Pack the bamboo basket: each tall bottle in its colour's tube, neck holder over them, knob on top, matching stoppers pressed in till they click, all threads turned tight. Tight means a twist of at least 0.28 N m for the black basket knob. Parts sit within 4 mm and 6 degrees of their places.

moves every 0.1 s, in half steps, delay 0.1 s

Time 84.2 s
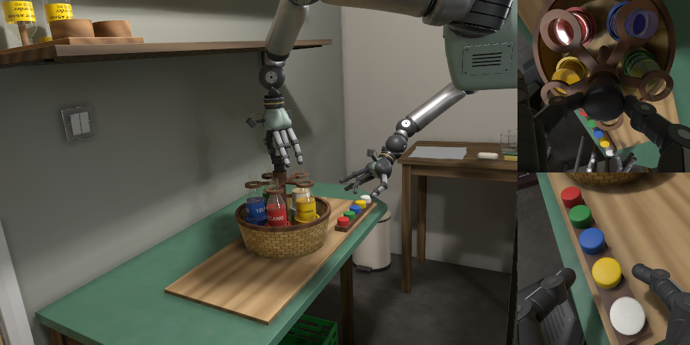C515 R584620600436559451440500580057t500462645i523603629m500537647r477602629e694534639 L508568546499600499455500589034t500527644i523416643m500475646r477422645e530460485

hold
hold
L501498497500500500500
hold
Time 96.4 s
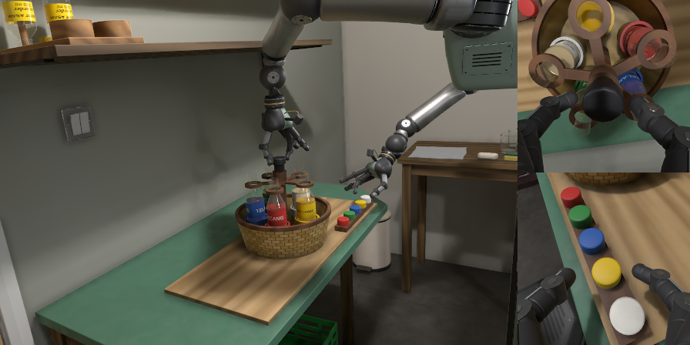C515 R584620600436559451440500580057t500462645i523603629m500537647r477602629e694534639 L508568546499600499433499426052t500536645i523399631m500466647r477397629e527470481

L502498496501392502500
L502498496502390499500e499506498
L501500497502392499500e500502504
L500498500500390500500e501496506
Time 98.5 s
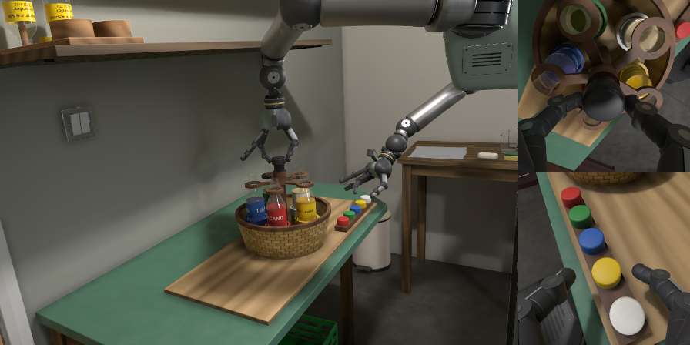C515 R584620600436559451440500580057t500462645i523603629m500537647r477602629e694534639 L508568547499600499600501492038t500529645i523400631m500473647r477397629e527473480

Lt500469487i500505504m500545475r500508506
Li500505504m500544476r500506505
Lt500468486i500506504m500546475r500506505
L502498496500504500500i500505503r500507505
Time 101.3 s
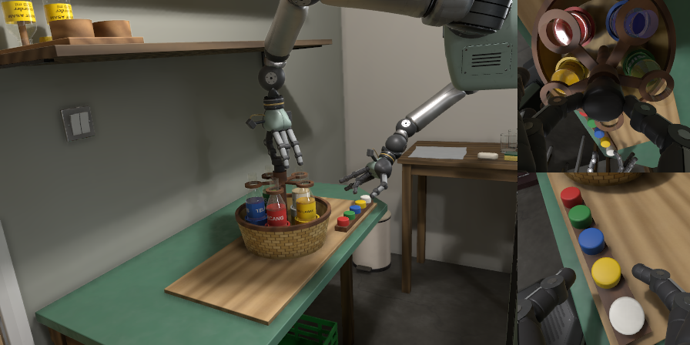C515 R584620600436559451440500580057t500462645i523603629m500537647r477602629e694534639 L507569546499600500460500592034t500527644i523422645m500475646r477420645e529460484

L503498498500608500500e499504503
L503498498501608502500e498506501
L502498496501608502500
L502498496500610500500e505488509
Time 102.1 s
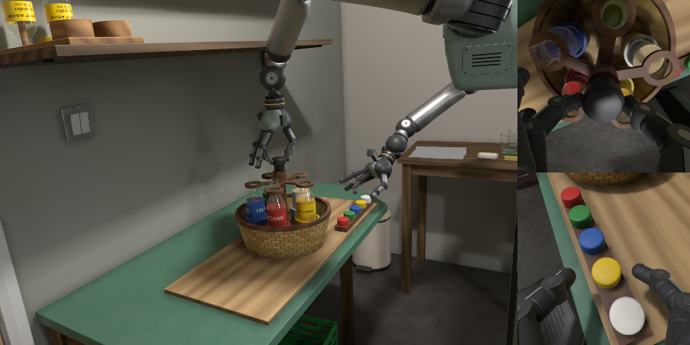C515 R584620600436559451440500580057t500462645i523603629m500537647r477602629e694534639 L508569547498600499593502536034t500526644i523422645m500474646r477420645e531457487

L502498496500534500500
hold
hold
R494516494501500502500t500502500m500498500 Lt500476491m500537484r500501500
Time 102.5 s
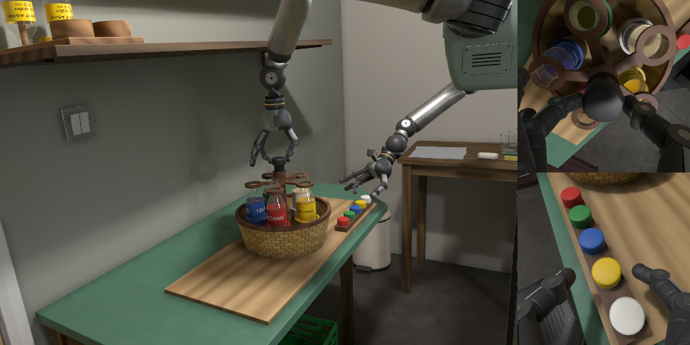C515 R584620600436559451440500580057t500462645i523603629m500537647r477602629e694534639 L508569547498600499600502506034t500526644i523422645m500474646r477420645e532455488

R489534488t500505500m500495500 Lt500492498m500514497
R488538486 Lt500501500m500501500r500499500
R490530490t500505500m500495500 L502498496500498500500m500500499r500499500
R494518494t500505500m500495500 Lt500501500m500500499
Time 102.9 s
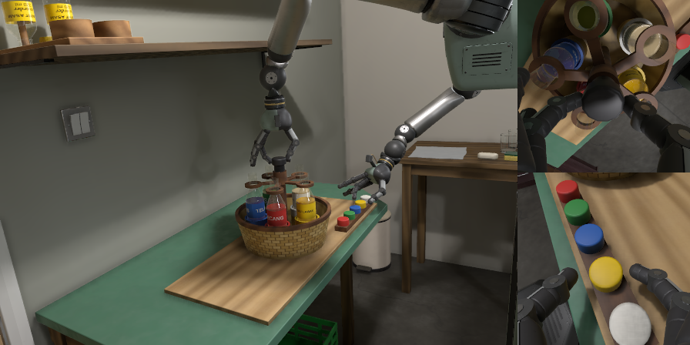C515 R582626598435558451439499580051t500465645i523603629m500533647r477602629e691539636 L508569547498600500600502506037t500528644i523422645m500473646r477421645e532455488

Rt500505500m500495500 L502500496502494499500
Rt500505500m500495500 L501500497502478499500t500503500m500499500
Rt500505500m500495500 L501498497500456500500t500507500i500492496m500495500r500493496
Rt500505500m500495500 L501498497500428500500i500486493m500494500r500487493
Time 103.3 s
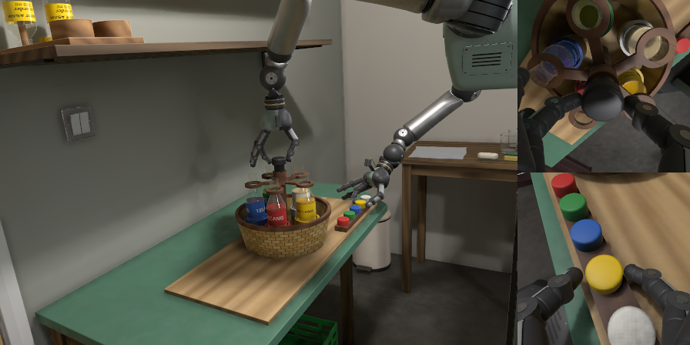C515 R581629598435558451440499580040t500470645i523603629m500528647r477602629e690541635 L508569546499600500599501513040t500529644i523422645m500471646r477420645e531455487

Rt500505500m500495500 L501498497500406500500i500486492m500495501r500483489
Rt500501500m500498500 L500498496500396500500i500487491m500498501r500486490
Rt500512496i500498502m500480493r500497502 L500498496500394500500t500501501i500489492
Rt500524490i500495504m500463482r500494505 L501500497500394500500i500491493m500501500r500494495
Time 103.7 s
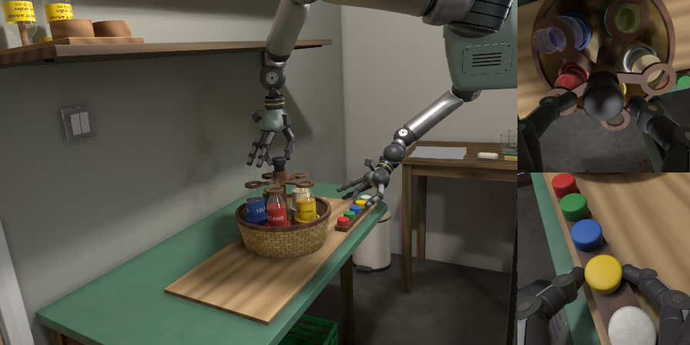C515 R581629598435559451440499580034t500473645i523603629m500525647r477602629e690541635 L508569546499600500571501571052t500535644i523407636m500465647r477404635e529460485

Rt500533484i500494505m500454472r500494505 L501500497500392500500r500496496
Ri500494505r500494505 L501498497500392500500
Rt500532485i500494505m500454472r500494505 L502498496500392500500e496518493
Ri500494505r500493505 L502498496500394500500
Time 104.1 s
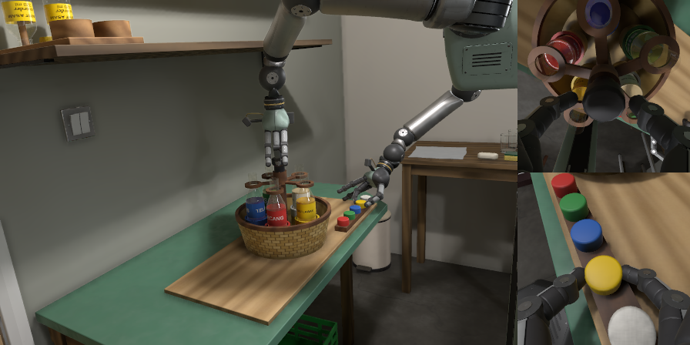C515 R581629598435559451440499580030t500476644i523597634m500523646r477596634e690541635 L508569546499600499498501600052t500535645i523398629m500466647r477399630e528467482

Ri500493505r500493504 L501498497500394500500
Rr500493504 L501500497500394500500e497516495
Rr500493504 L502498496500392500500e499506498
Ri500498501r500493504 L502498496500394500500e499506498
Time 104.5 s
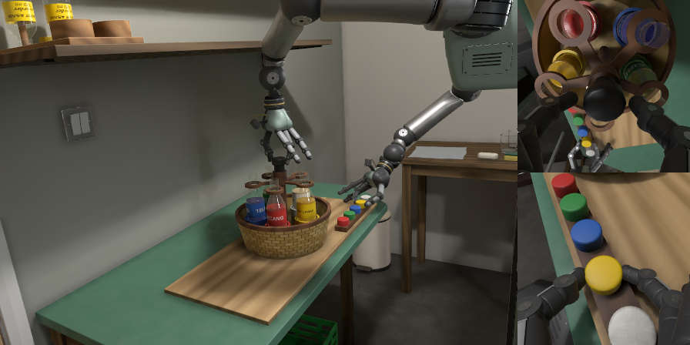C515 R581629598435559451440499580030t500476644i523590639m500523646r477588640e690541635 L508569546499600500427500568052t500535645i523398629m500466647r477398629e527470480

Ri500498501r500493504 L502500496500392500500e500500504
Ri500497501r500494503 L503500498500392500500e500500504
Ri500496502 L502498499500394500500e501496506
Ri500496502 L502498496500394500500
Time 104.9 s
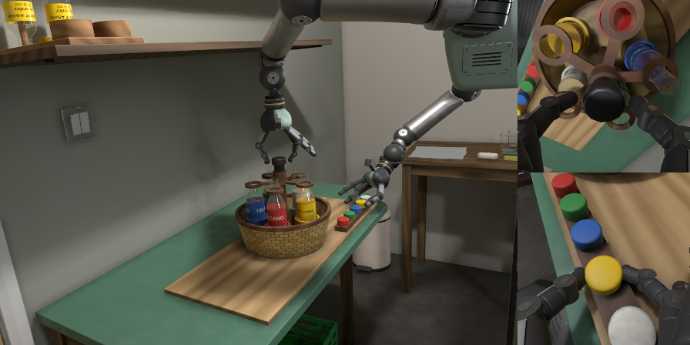C515 R581629598435559451440499580030t500476644i523587641m500523646r477580644e689541634 L508569546499600500400499495052t500535645i523398629m500466647r477398629e527470480

Ri500495503 L502496499500392500500e501498506
L502500496500392500500
L502498499500394500500e500500504
L502500496500392500500e500502504
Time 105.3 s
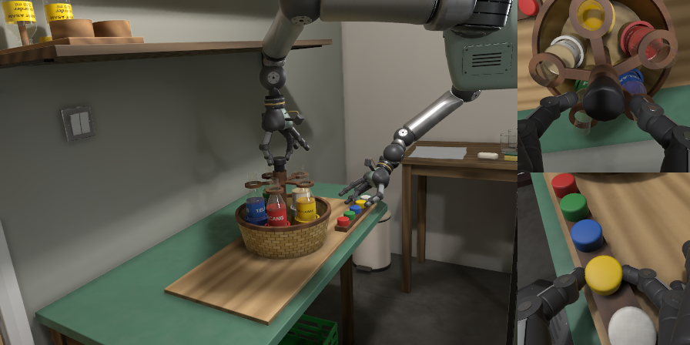C515 R581629598435559451440499580030t500476644i523581644m500523646r477578645e690541635 L508569546499600499434499425052t500535645i523398629m500466647r477398629e527471480

L502496499500392500500e501496506
L502500496500394500500e500500500
L502498499501396502500e501496506
L501500497500394500500
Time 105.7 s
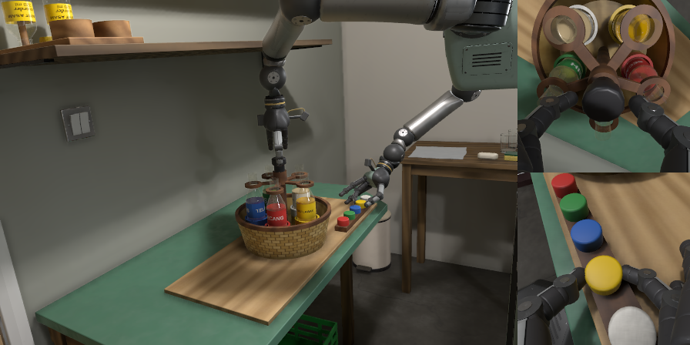C515 R581629598435559451440499580030t500476644i523580645m500523646r477578645e690541635 L508569546499600499508499400052t500535645i523398629m500466647r477398629e527470481

L501498497502394499500e500504504
L501498497502394499500e500500500
L500496500501396502500
L501500497500414500500
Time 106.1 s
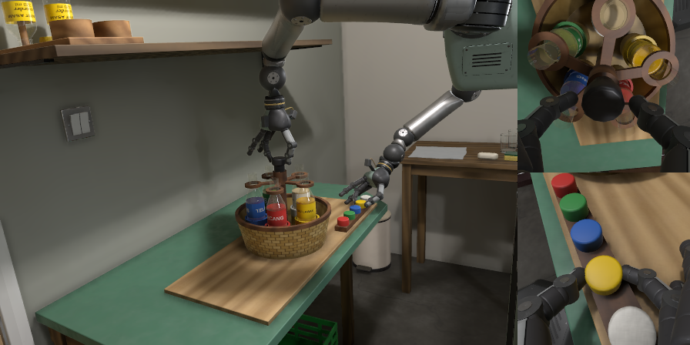C515 R581629598435559451440499580030t500476644i523580645m500523646r477578645e690541635 L508569547499600500577500436052t500535645i523398629m500466647r477398629e527470481

R501498497 L501500497500438500500e499512503
L501498497500466500500
hold
hold
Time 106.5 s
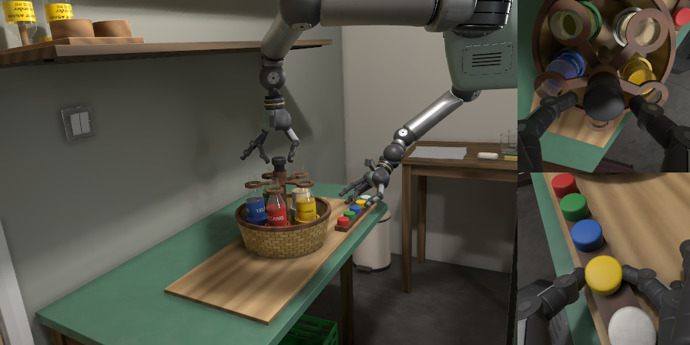C515 R581629598435559451440499580030t500476644i523580645m500523646r477578645e690541635 L508569547499600499598501479052t500535645i523398629m500466647r477398629e527473480

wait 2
Lt500496500m500504500
Lt500493500m500507500
L502500496500502500500t500490500m500510500
Lt500489500m500511500
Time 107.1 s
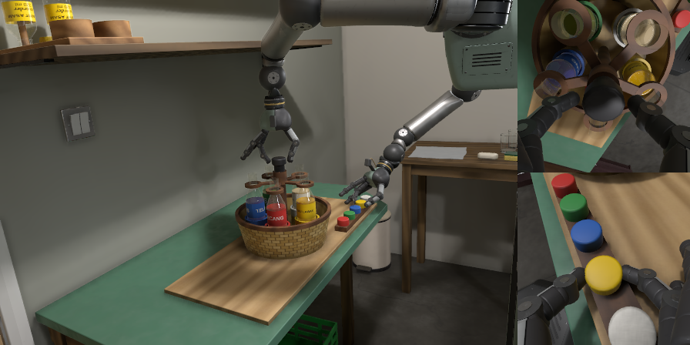C515 R581629598435559451440499580030t500476644i523580645m500523646r477578645e690541635 L508569547499600500598501480046t500533645i523398629m500469647r477398629e527473480

Lt500492498i500501501m500512497r500501501
Lt500481493i500503503m500530488r500503503
Lt500470486i500506505m500545475r500505504
Lt500469485i500508506m500547473r500506505
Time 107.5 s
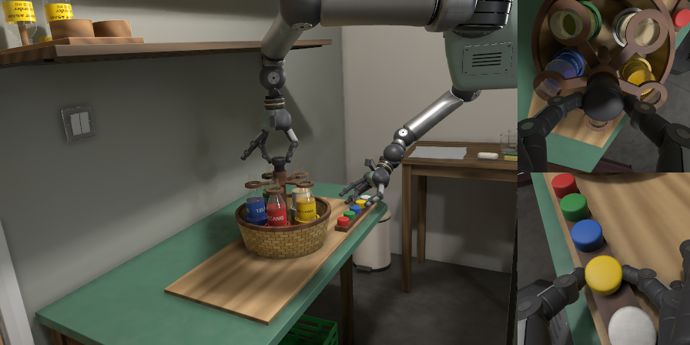C515 R581629598435559451440499580030t500476644i523580645m500523646r477578645e690541635 L508569546499600499598501479036t500527645i523399630m500473647r477399630e527473480

Lt500467484i500506505m500548472r500506505
Li500507505r500506505
L501496497500504500500t500468485i500507504r500507505
L501496497500522500500i500506504r500507504
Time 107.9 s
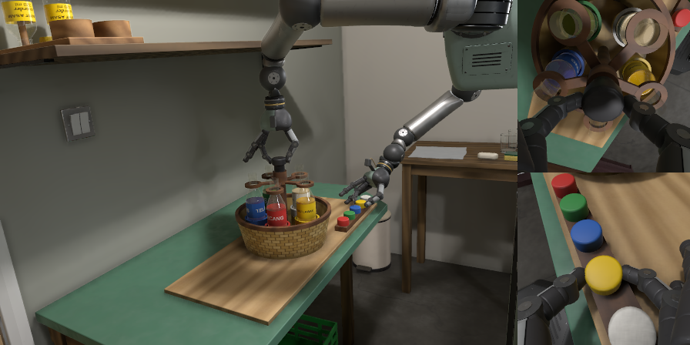C515 R581629598435559451440499580030t500476644i523580645m500523646r477578645e690541635 L508569546499600499598501479034t500526644i523406637m500474646r477405636e527473480

L501498497500546500500i500507504r500507504
L502498496500576500500i500507504r500507504
L502498496500598500500i500505503r500507504e504476511
L503498498500606500500i500504502r500507504
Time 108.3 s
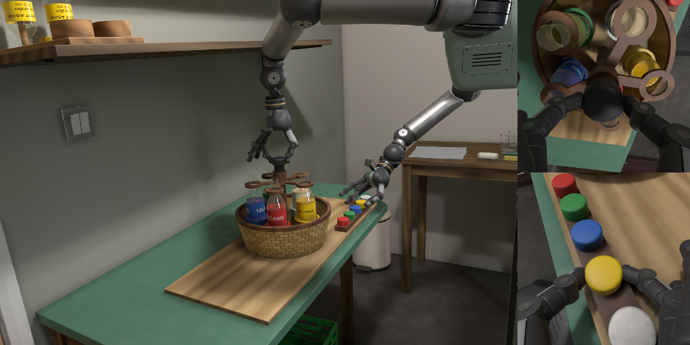C515 R581629598435559451440499580030t500476644i523580645m500523646r477578645e690541635 L508569546499600499585501448034t500526644i523415642m500474646r477414641e527472480

L503498498500610500500
L503498498500608500500r500504502e506474510
L503498498500610500500i500502501
L503498498499610498500
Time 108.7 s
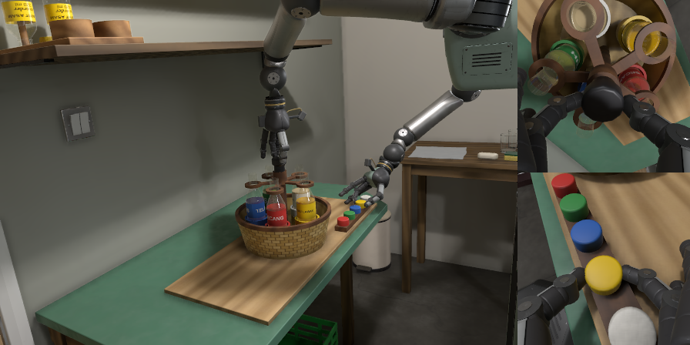C515 R581629598435559451440499580030t500476644i523580645m500523646r477578645e690541635 L508569546498600500522500402034t500526644i523419644m500474646r477421645e528466482

L503498498499608498500
L503498498500608500500
L505498497500610500500e504488507
L504498495500608500500e499502503
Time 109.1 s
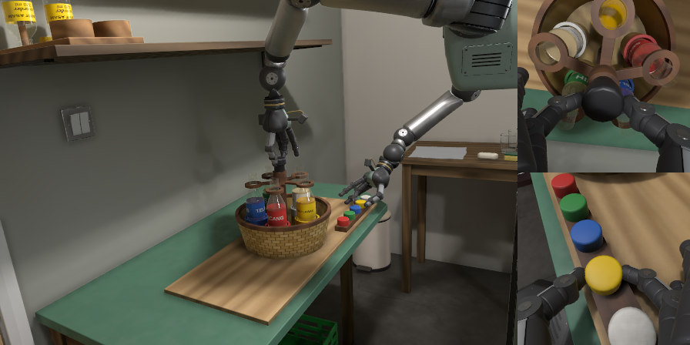C515 R581629598435559451440499580030t500476644i523580645m500523646r477578645e690541635 L508569546499600500444499417034t500526644i523421645m500474646r477422645e529461484

L504498495500606500500
L504498495500606500500e500504504
L505498497500608500500e498510501
L504498495500610500500e499506503
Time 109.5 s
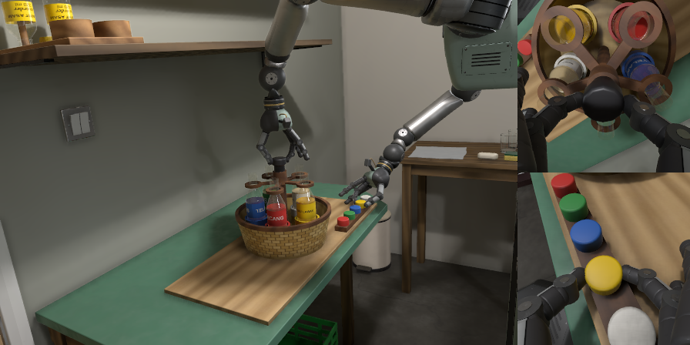C515 R581629598435559451440499580030t500476644i523580645m500523646r477578645e690541635 L508569546499600500401499484034t500526644i523421645m500474646r477422645e529460484

L502498496501606502500e499504503
L502498496501584502500
L502498496500566500500e501500506
L502498496498558501500e498508501
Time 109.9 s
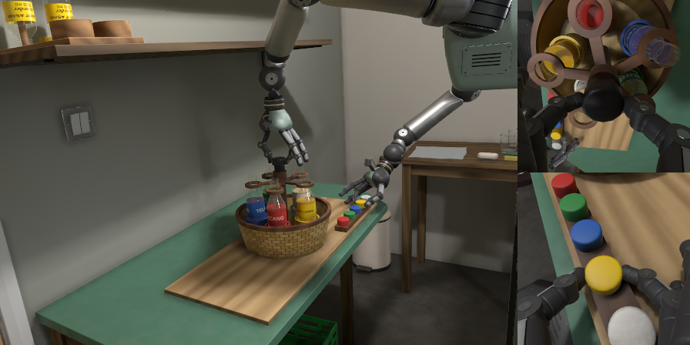C515 R581629598435559451440499580030t500476644i523580645m500523646r477578645e690541635 L508569546499600500416499555034t500526644i523421645m500474646r477422645e529461484

L502498496500556500500
L502498496500556500500
L502498496501554502500
L502498496501554502500e498508501
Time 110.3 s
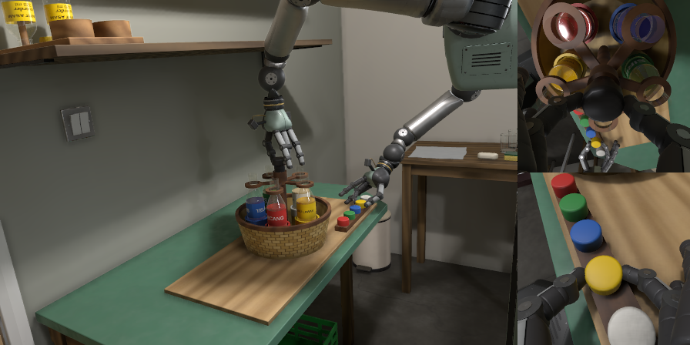C515 R581629598435559451440499580030t500476644i523580645m500523646r477578645e690541635 L508569546499600499447500585034t500526644i523421645m500474646r477422645e529460485

L502498496500556500500
L502498496500556500500
L502498496501554502500e500500500
L502498496500496500500e499504503
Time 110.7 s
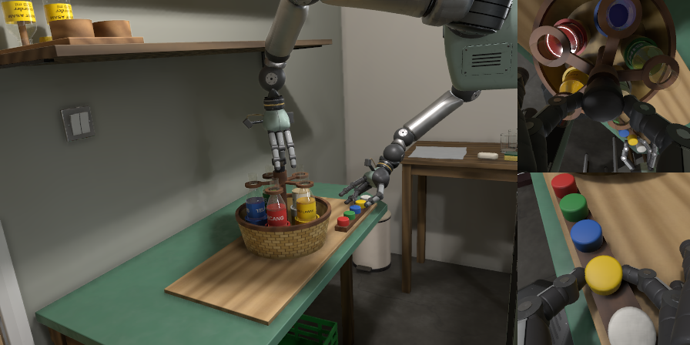C515 R581629598435559451440499580030t500476644i523580645m500523646r477578645e690541635 L508569546499600499484500599034t500526644i523421645m500474646r477422645e530460485

hold
hold
hold
hold
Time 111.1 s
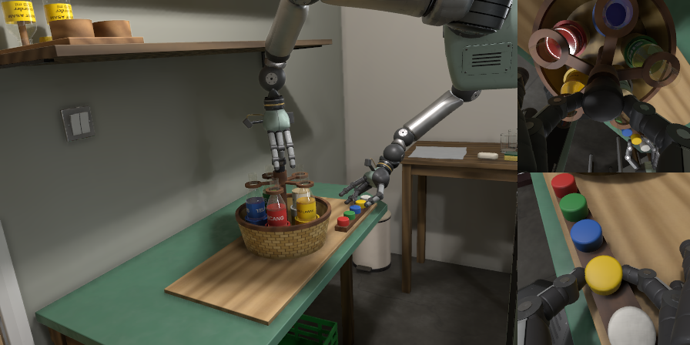C515 R581629598435559451440499580030t500476644i523580645m500523646r477578645e690541635 L508569546499600499483501599034t500526644i523421645m500474646r477422645e530460485

L501498497500504500500
L501498497500510500500e498508497
L502498496500514500500e496514498
L501498497500514500500
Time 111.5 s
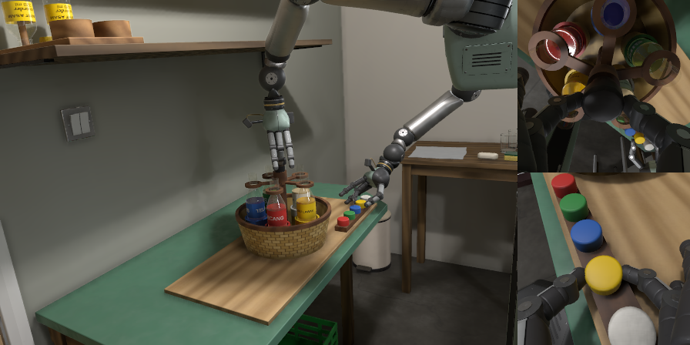C515 R581629598435558451440499580030t500476644i523580645m500523646r477578645e690541635 L508569547499600499488501599034t500526644i523421645m500474646r477422645e530461485

hold
hold
Lt500475490m500539482
Lt500491497m500514496
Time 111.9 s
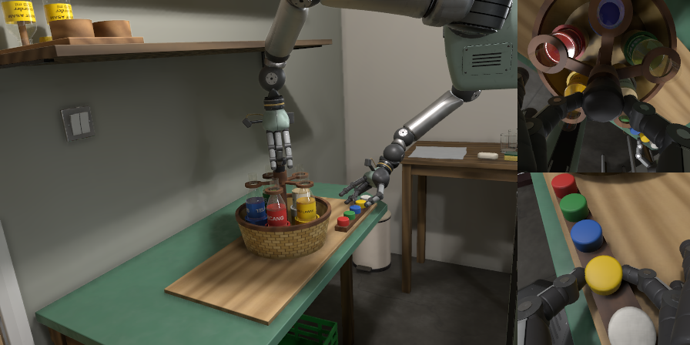C515 R581629598435559451440499580030t500476644i523580645m500523646r477578645e690541635 L508569547499600499493501600034t500526644i523421645m500474646r477422645e529461485

Lt500501500m500500501
Lm500499500
hold
Lt500501500
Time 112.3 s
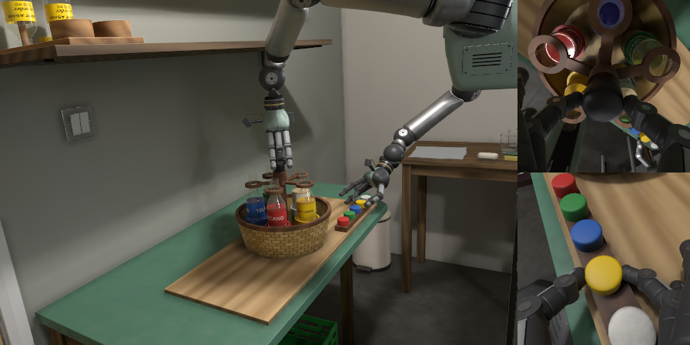C515 R581629598435559451440499580030t500476644i523580645m500523646r477578645e690541635 L508569547499600499493501600039t500528645i523421645m500472647r477422645e529461485

Lt500502500m500498500
Lt500507500i500492496m500494500r500492496
L502500496t500512500i500486492m500490500r500486492
Lt500509500i500483489m500493500r500486492
Lt500505500i500486490m500497500r500487491
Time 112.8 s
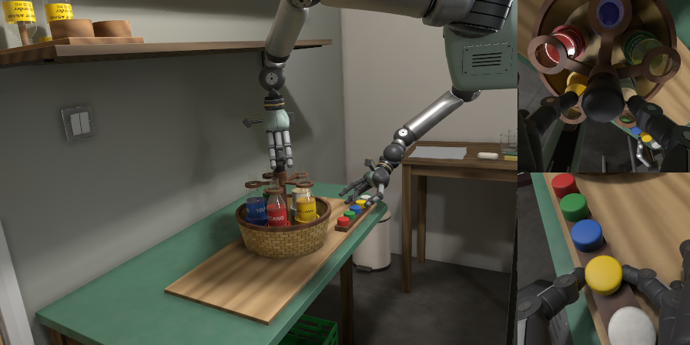C515 R581629598435559451440499580030t500476644i523580645m500523646r477578645e690541635 L508569546499600499494501600053t500536645i523411640m500464647r477412640e529461485

Lr500488491
Li500494495
hold
R501494497 L502496499r500498498
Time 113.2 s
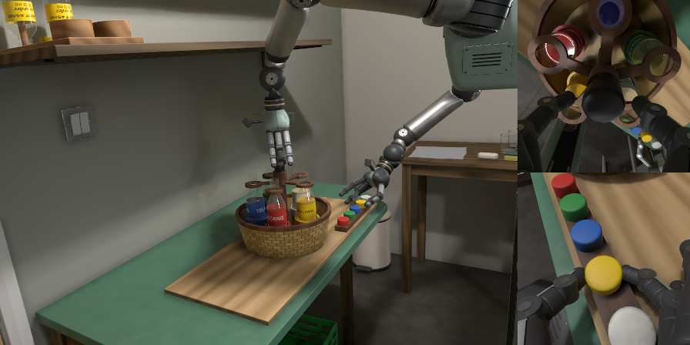C515 R581629598435559451440499580030t500476644i523580645m500523646r477578645e690541635 L508569546499600499494501600057t500538645i523399631m500463647r477399631e529461485

R501490497 L500490500500498500500
R501480497 L488482495504498502500i500499499r500499499
R502466499 L470476487510500506500
R497450495 L453474471518500511500
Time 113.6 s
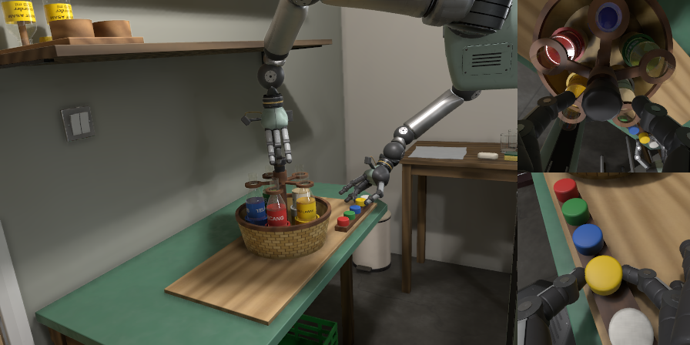C515 R581626598435559451440500580030t500476644i523580645m500523646r477578645e690540635 L506567546498600501493499600057t500538645i523398630m500463647r477398630e529461484

R489438485 L447476452522500515500
R482426473 L446480430526498517500
R473410465 L446484414528498521500i500498498e508520354
R465404455 L449490404528500521500e519538346
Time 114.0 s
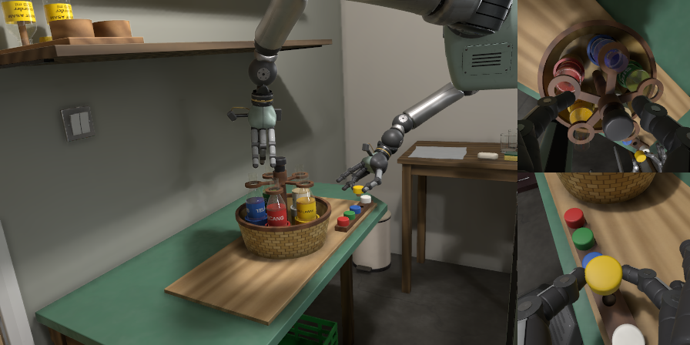C515 R578612594435559451440500580030t500476644i523580645m500523646r477578645e692535638 L494562536487598518494482598058t500538645i523399631m500463647r477398629e529459465

R460406454 L452496401529500518500e534552347
R455412450 L452498396530498520500e548560352
R455420445 L454500397527498519500
R451424443 L455502394527498519500
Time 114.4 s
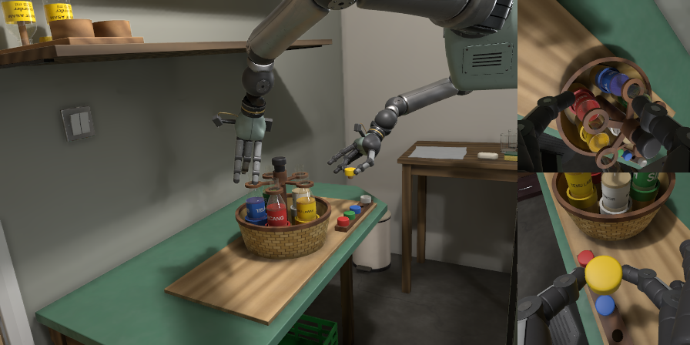C515 R569592584435559451440500580030t500476644i523580645m500523646r477578645e688535640 L483562515473589537498461592058t500538645i523399631m500463647r477398629e536469431

R447432440 L459506397527500519500
R441436435 L462508397528500521500
R437442430 L464506405528500521500
R435450427 L469506419524498518500
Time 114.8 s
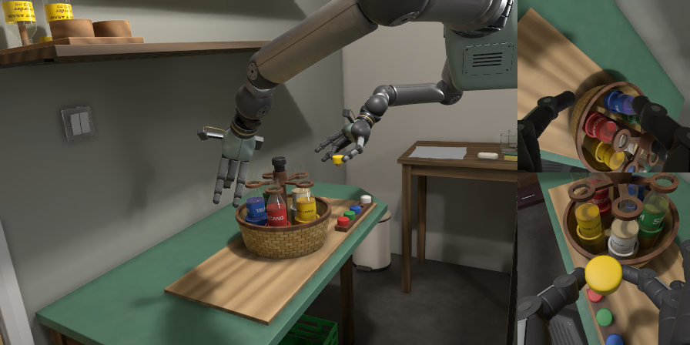C515 R556578570435558451440500580030t500476644i523580645m500523646r477578645e674542638 L473563493462575554505443582058t500538645i523399631m500463647r477398629e551479409

R434458425 L476504438520498514500
R432464426 L484502461512500509500
R431472424e391518452 L495498484
R437484428
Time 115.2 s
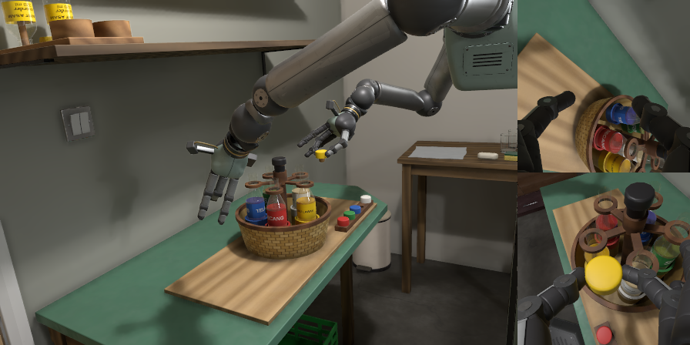C515 R541569553435558451440500580030t500476644i523580645m500523646r477578645e651550629 L468564481455564563510434574058t500538645i523399631m500463647r477398629e560483401

R444492435
R456498447501500502500
R467504459t500531486m500453471
R481506474
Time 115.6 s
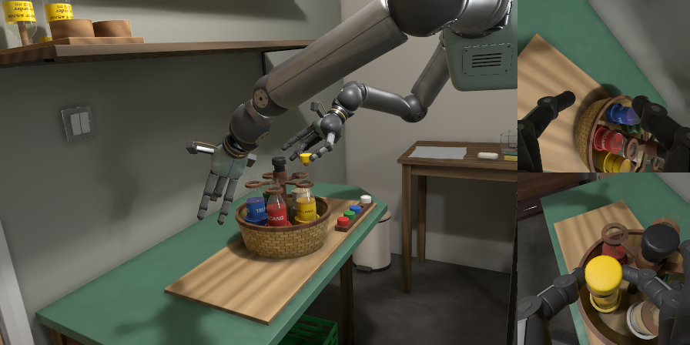C515 R529568540435559451440499580030t500476644i523580645m500523646r477578645e635553618 L468564481455564563510434574058t500538645i523399631m500463647r477398629e560483401

R494502490
hold
hold
hold
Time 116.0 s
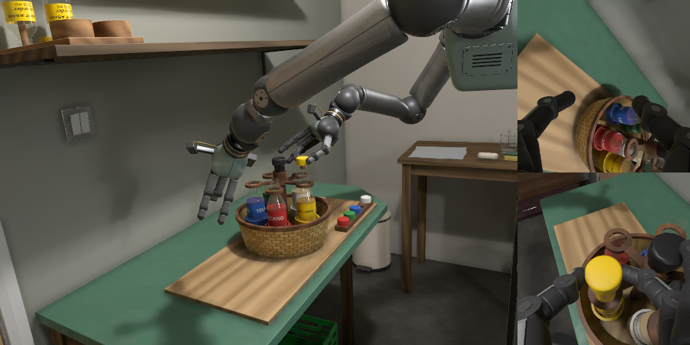C515 R527569538435559451440499580029t500476644i523580645m500523646r477578645e632553615 L468564481455564563510434574058t500538645i523399631m500463647r477398629e560483401

hold
hold
L504498502
R504496502
hold
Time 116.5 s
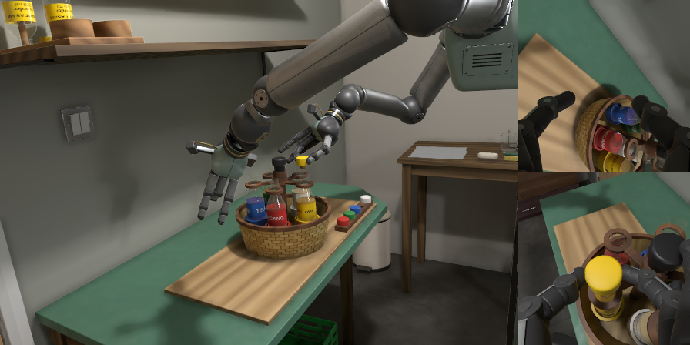C515 R527569538435559451440499580029t500476644i523580645m500523646r477578645e632553615 L468564481455564563510434574058t500538645i523399631m500463647r477398629e560483401

R504498502 L504496502
hold
Ri500495501r500495501
Ri500498500r500494502
Ri500485505r500480506
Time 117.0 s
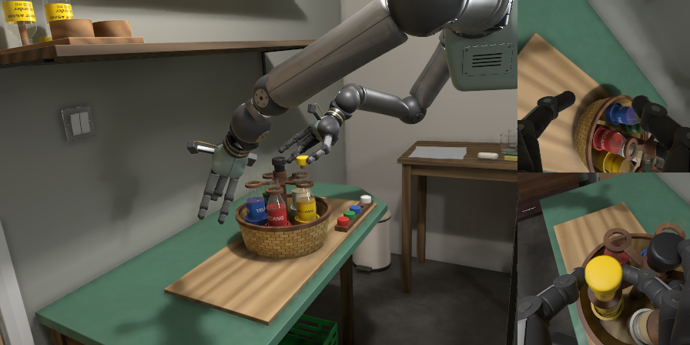C515 R527569538435558451440499580029t500476644i523577645m500523646r477575646e632553615 L468564482455564563510434574058t500538645i523399631m500463647r477398629e560483401

Ri500480506r500480505
Ri500480506r500480505
Ri500480504r500480503
Ri500481502r500483501
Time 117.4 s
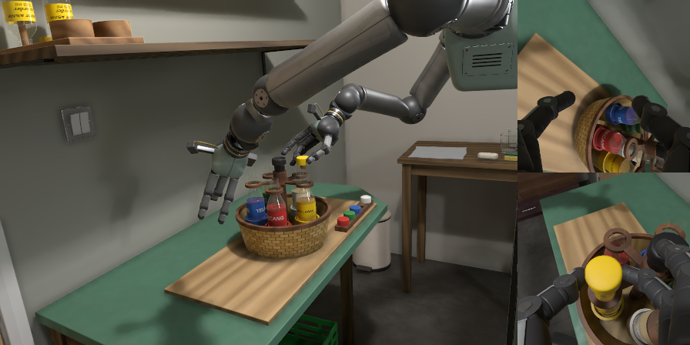C515 R527569538435559451440499580030t500476644i523558651m500523646r477553652e632553615 L468564482455564563510434574058t500538645i523399631m500463647r477398629e560483401

Ri500485501r500488500
Ri500489500r500492499
hold
hold
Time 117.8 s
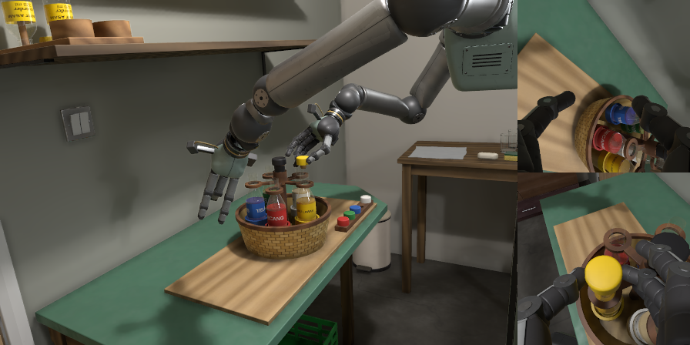C515 R527569538435559451440499580029t500476644i523540653m500523646r477538652e632553615 L468564482455564563510434574058t500538645i523399631m500463647r477398629e560483401

R503510501
R504520500
R504524500
R504522500
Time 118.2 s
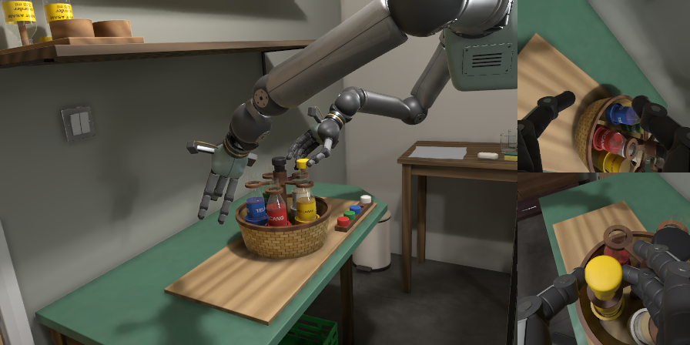C515 R527572538435559451440499580029t500476644i523538653m500523646r477537652e633554615 L468564482455564563510434574058t500538645i523399631m500463647r477398629e560483401

R504520500
R503520501
R503520501
R504522502
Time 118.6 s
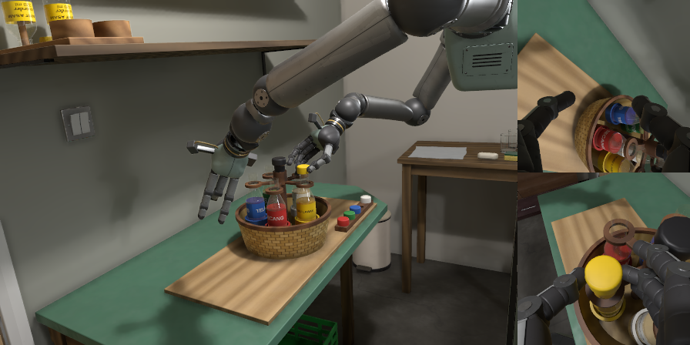C515 R527576537435558451440499580029t500476644i523538653m500523646r477537652e635555614 L468564482455564563510434574058t500538645i523399631m500463647r477398629e560483401

R504522502
hold
hold
R503526501
